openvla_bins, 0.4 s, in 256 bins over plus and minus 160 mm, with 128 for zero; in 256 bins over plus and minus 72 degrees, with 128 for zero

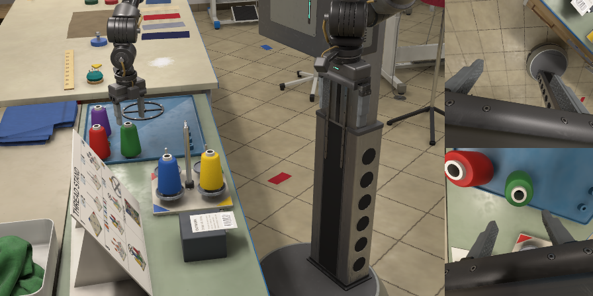R -293 -98 1968, 3 88 47, 76 -32 57, 72. L 263 -81 1355, 3 88 47, -53 -38 76, 110. Base. Camera 984, -3 -88 -47

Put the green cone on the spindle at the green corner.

118 120 146 128 128 128 168 128 128 128 128 128 128 255 128 128 128
